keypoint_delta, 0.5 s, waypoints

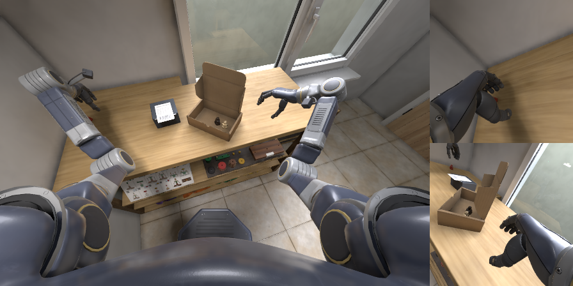R 236 472 475, -35 93 5, -65 -28 70, 72, tips 15 3 124, 21 90 126, 4 90 126, -13 91 121, -27 93 108. L -536 450 488, 3 99 13, 59 9 -80, 54, tips 15 -12 124, 21 -81 125, 4 -82 125, -13 -82 121, -27 -85 110. Base. Head 0 58. Camera 1377, 0 85 53, 100 0 0

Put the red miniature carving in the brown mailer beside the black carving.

R500500500503501497497499503t500500500i500500500m500500500r500500500l500499500 L390519506513500515479500495t500501500i500499500m500499500r500500500l500499500 B500500500 E499500
